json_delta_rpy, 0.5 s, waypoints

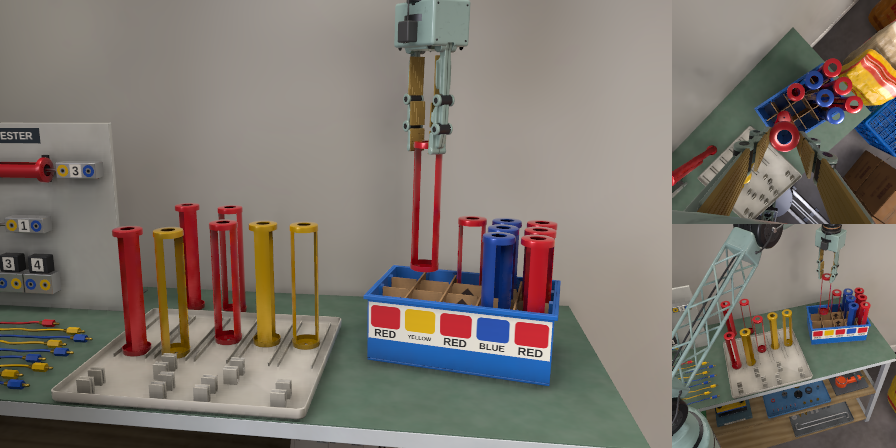R 1017 47 1209, -2 1 -100, 7 -100 -1, 52. Base. Camera 374 -948 1311, 41 89 -22, 91 -42 -1

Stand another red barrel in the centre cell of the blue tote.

{"arm": {"position": {"x": 47.8, "y": -58.3, "z": -9.4}, "rotation": {"roll": -0.3, "pitch": -0.8, "yaw": -3.8}, "grip": 0.26}, "base": {"forward": 0.0, "left": 0.1, "turn_left": 0.0}}
